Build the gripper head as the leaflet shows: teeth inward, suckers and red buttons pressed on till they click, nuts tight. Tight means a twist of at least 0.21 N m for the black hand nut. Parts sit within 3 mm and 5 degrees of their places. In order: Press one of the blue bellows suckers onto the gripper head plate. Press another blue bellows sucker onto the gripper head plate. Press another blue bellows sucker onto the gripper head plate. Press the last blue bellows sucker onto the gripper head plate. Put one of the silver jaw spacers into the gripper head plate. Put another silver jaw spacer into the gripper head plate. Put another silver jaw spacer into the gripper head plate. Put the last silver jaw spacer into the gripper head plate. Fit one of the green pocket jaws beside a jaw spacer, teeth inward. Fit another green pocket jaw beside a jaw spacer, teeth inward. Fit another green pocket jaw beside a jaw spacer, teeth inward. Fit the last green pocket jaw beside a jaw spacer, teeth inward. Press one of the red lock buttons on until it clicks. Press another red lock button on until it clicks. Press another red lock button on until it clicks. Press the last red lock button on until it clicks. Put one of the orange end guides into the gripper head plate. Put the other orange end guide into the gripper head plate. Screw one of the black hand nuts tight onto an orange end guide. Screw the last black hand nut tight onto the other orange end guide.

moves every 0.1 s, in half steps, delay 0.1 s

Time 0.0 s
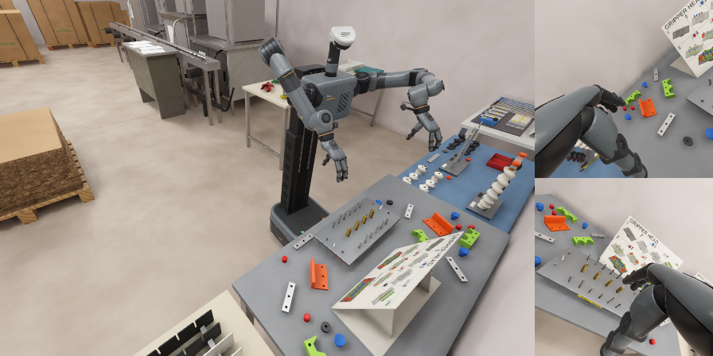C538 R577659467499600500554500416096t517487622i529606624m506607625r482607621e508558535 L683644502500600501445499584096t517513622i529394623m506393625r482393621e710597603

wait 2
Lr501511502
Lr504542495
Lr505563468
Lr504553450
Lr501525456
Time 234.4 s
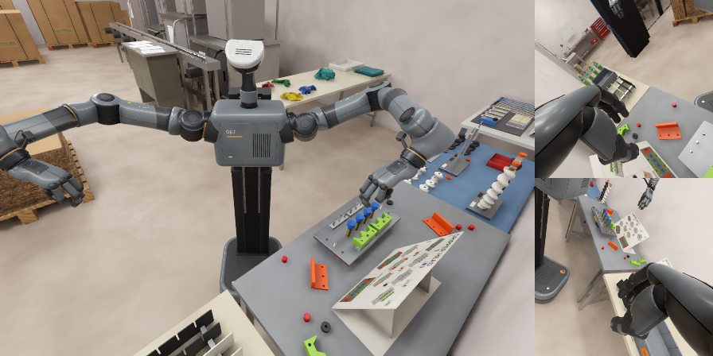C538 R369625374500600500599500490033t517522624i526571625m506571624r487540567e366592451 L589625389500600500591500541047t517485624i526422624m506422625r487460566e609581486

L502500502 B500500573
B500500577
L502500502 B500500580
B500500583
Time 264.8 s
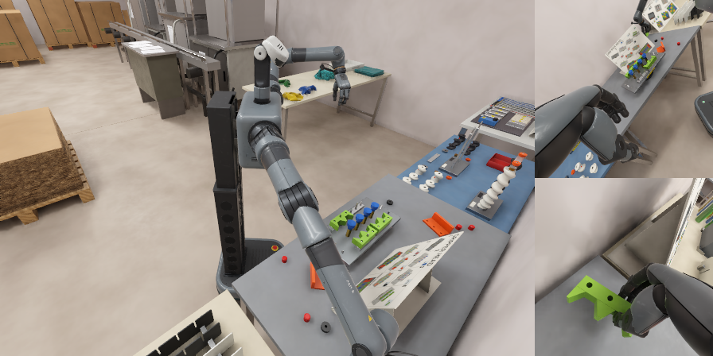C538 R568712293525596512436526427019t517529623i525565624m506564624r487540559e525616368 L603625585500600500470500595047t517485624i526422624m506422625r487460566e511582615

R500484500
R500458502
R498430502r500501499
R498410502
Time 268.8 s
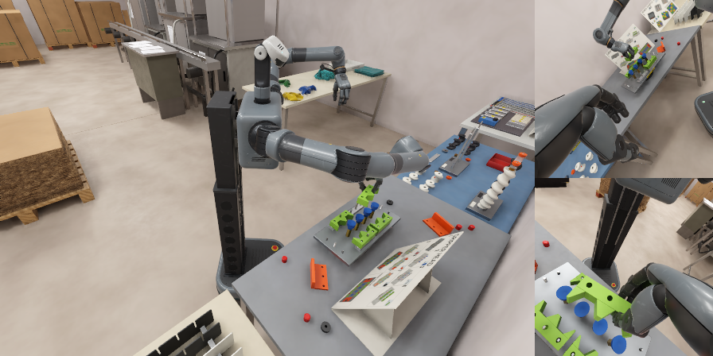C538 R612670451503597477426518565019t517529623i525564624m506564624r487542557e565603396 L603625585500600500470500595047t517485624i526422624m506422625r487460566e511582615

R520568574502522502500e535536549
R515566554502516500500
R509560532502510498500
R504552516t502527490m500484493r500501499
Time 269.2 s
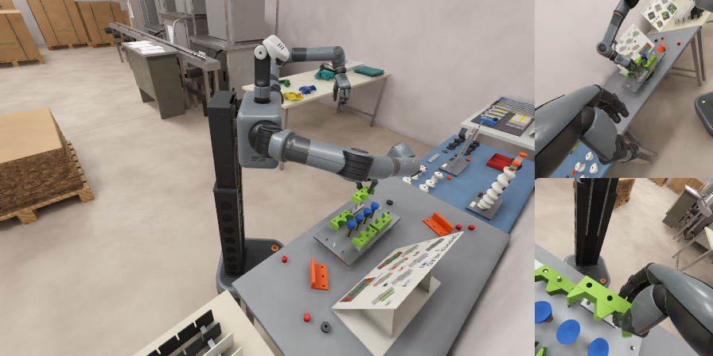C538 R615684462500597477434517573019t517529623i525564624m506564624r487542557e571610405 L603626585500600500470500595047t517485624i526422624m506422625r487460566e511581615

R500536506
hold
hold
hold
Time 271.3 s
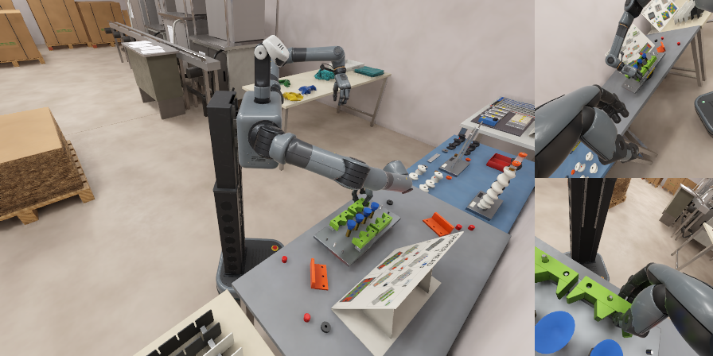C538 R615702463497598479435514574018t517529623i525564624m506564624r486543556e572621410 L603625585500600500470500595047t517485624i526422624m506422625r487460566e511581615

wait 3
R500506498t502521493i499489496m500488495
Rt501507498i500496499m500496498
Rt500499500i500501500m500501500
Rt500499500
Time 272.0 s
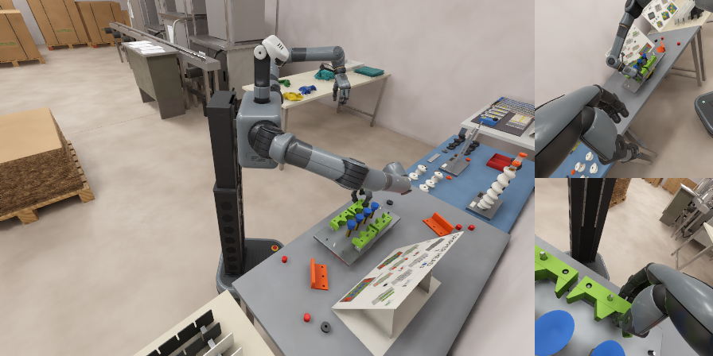C538 R615703463497598479435514574020t517528623i525564624m506564624r486543556e572622410 L602625585500600500470500595047t517485624i526422624m506422625r487460566e511581615

Rt500499500i500502500m500502500
Rt500499500i500502500m500502500
Rt500496500i500505500m500505500r500499502
Ri501505500m500505500r500499505
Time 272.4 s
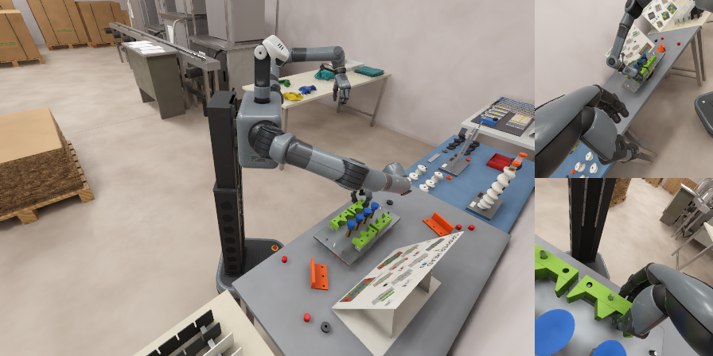C538 R615704463497598479435514574024t517526623i525567624m506567624r486543556e572622410 L603625585500600500470500595047t517485624i526422624m506422625r487460566e511581615

Rr500497507
Ri500501500r500498507
R500494500r500499505
R500468500r500500503
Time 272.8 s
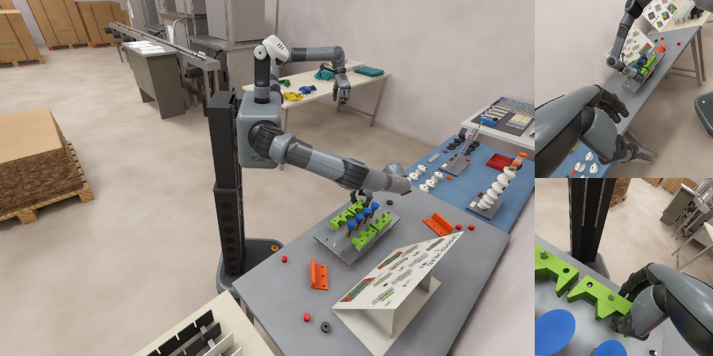C538 R615704463497598479435514574032t517523623i526571624m506571624r487540564e572622410 L603625585500600500470500595047t517485624i526422624m506422625r487460566e511581615

R500440500
R500424502r500500501
R498424502
R498426500
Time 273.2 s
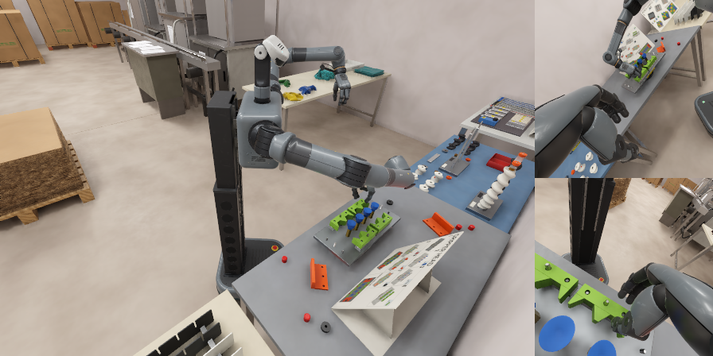C538 R615689463497598479435514574032t517522623i526571624m506571624r487540566e572614407 L602625585500600500470500595047t517485624i526422624m506422625r487460566e511581615

R500430500
R500456500
R500486500
hold
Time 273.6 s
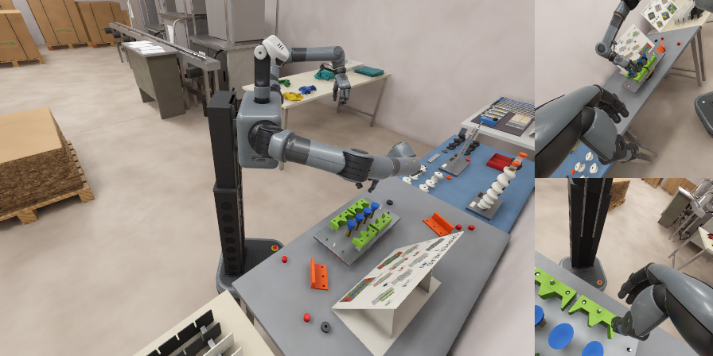C538 R615679463497598479435514574032t517522623i526571624m506571624r487540566e571610405 L602625585500600500470500595047t517485624i526422624m506422625r487460566e511581615

hold
hold
hold
B500500497
B500500488
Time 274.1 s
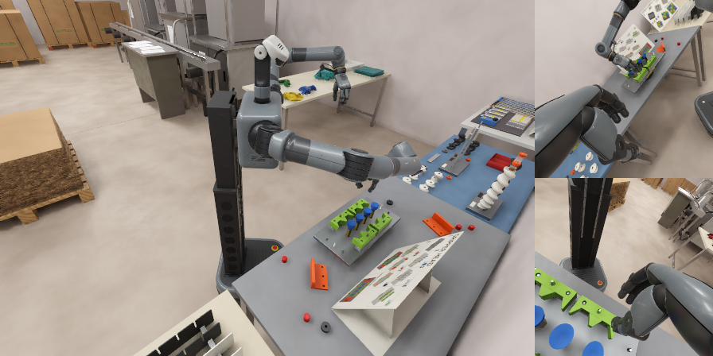C538 R615679463497598479435514574032t517522623i526571624m506571624r487540566e571610405 L603625585500600500470500595047t517485624i526422624m506422625r487460566e511581615

B500500474
R500500496 L502500496 B500500459
B500500447
B500500438
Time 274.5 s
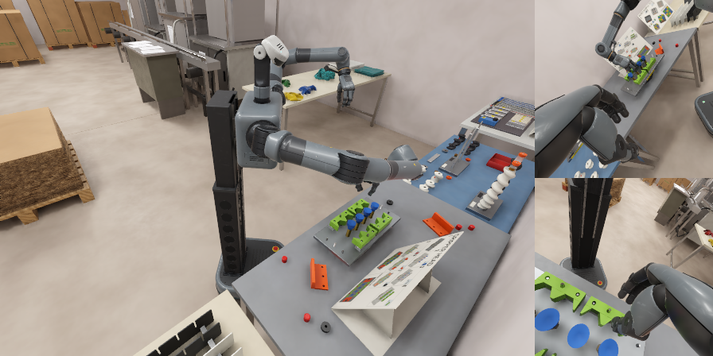C538 R611679450495598479443514581032t517522623i526571624m506571624r487540566e561610397 L612626572500600500480500598047t517485624i526422624m506422625r487460566e524581611

R498500496 L500498496 B500500432
R498500498500502500500 B500500427
B500500423
L498500498 B500500422
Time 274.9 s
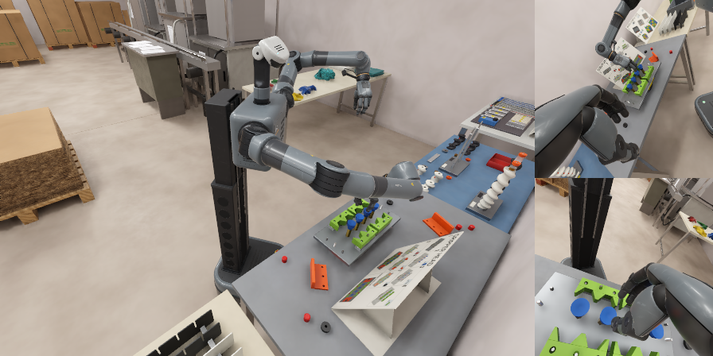C538 R601680427491598480460514590032t517522623i526571624m506571624r487540566e539610383 L624625547500600500498500600047t517485624i526422624m506422625r487460566e548582601

B500500424
B500500429
B500500436
B500500446
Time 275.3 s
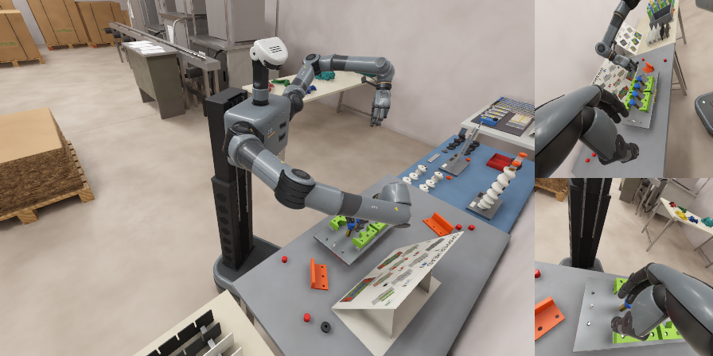C538 R583680403486598483481514597032t517522623i526571624m506571624r487540566e514610374 L632625515500600500520500598047t517485624i526422624m506422625r487460566e569582585

R500498504 L500500504 B500500457
B500500469
L500500506 B500500482
R502500502
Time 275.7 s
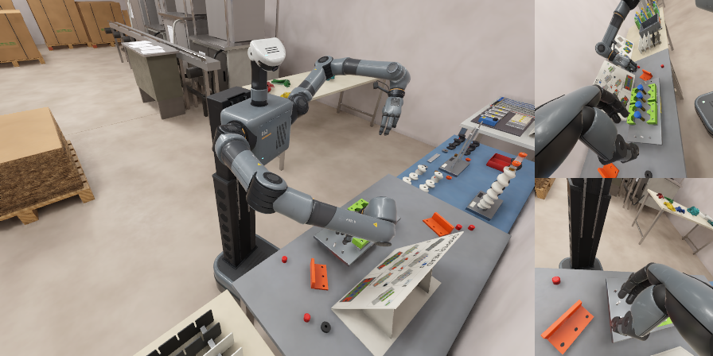C538 R572680393485598485492514599032t517522623i526571624m506571624r487540566e501610372 L633625498500600500532500595047t517485624i526422624m506422625r487460566e578581576

R502500504500498500500
L502500504
hold
hold
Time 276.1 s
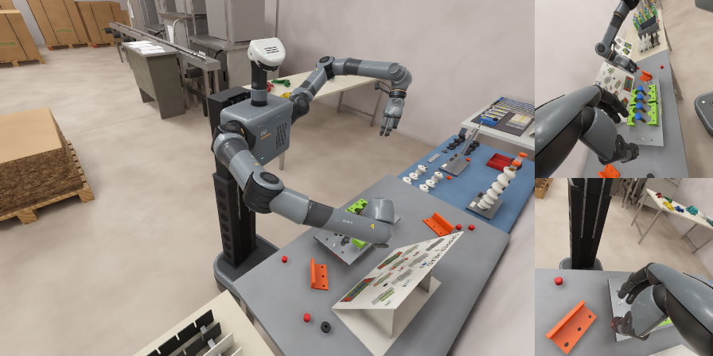C538 R572680393485598485492514599032t517522623i526571624m506571624r487540566e502610372 L634625499500600500532500595047t517485624i526422624m506422625r487460566e578581576

R500500498
hold
hold
R476506503502494498500t500498500i500502500m500501500
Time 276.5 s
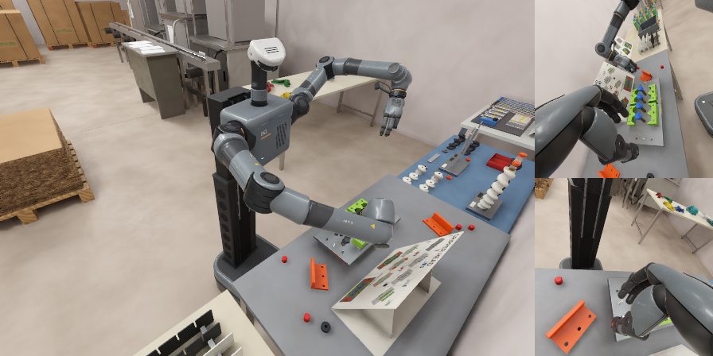C538 R572680393485598485492514599032t517522623i526571624m506571624r487540566e502610372 L634625498500600500532500595047t517485624i526422624m506422625r487460566e578581576

R450514507504490496500
R424522508506486494500
R410528510508482492500
R404536510510478492500
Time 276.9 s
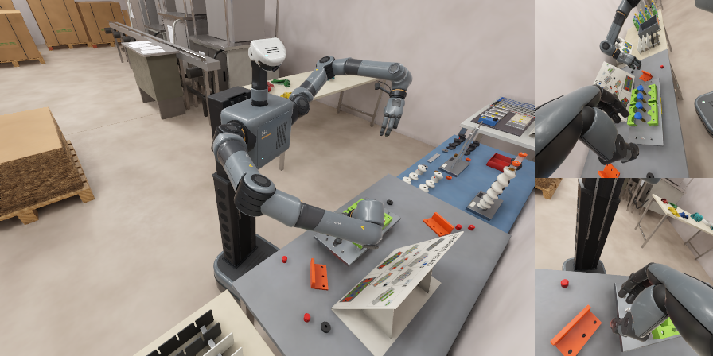C538 R560683395489599487484511598035t517521623i526573624m506572624r487540566e489610368 L634626498500600500532500595047t517485624i526422624m506422625r487460566e578581576

R402540512510478492500
R404546514512480494500
R408554512512480496500
R416562510510482496500
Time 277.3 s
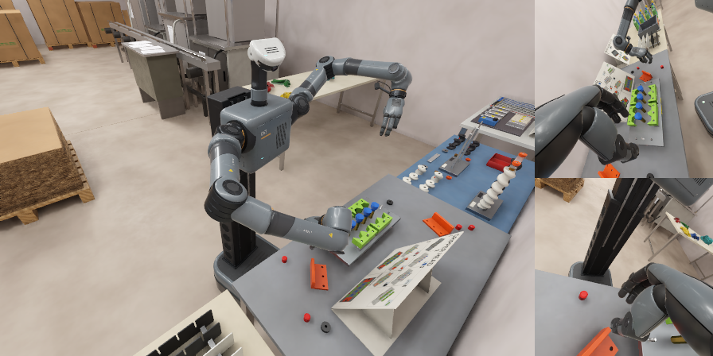C538 R540692397497600494469505595035t517521623i526573624m506572624r487540566e473612365 L634625498500600500532500595047t517485624i526422624m506422625r487460566e578581576

R426568508508484496500
R448568505506488498500
R468562503504494498500
R486552502
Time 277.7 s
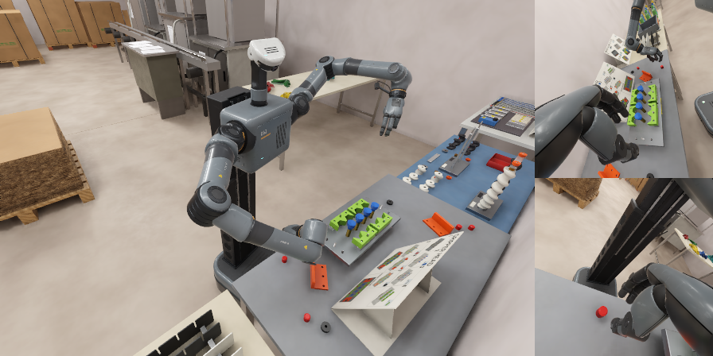C538 R525708399500600499459501591035t517521623i526573624m506572624r487540566e466617365 L633625498500600500532500595047t517485624i526422624m506422625r487460566e578581576

R494542500500498500500
R498524500
R500508500
hold
